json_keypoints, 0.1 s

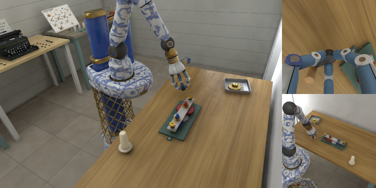R 398 187 896, 34 12 -93, 74 -65 19, 17, tips 0 -15 145, 14 9 145, -16 8 145. Base. Camera 1027 -524 1504, -68 46 -57, 60 79 -8
{"arm": {"points": [356.5, 172.5, 1007.6, 384.3, 198.7, 892.4, 411.5, 174.9, 899.4], "thumb": [0.0, -15.0, 145.1], "index": [14.2, 8.6, 145.4], "middle": [-15.5, 8.3, 145.3]}, "base": [0.0, 0.0, 0.000]}

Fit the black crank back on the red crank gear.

{"arm": {"points": [375.7, 161.7, 1018.5, 399.3, 185.6, 902.1, 424.1, 164.4, 907.5], "thumb": [0.0, 8.6, 130.3], "index": [-15.8, -9.3, 122.4], "middle": [15.0, -8.2, 122.1]}, "base": [-0.1, 0.1, 0.000]}
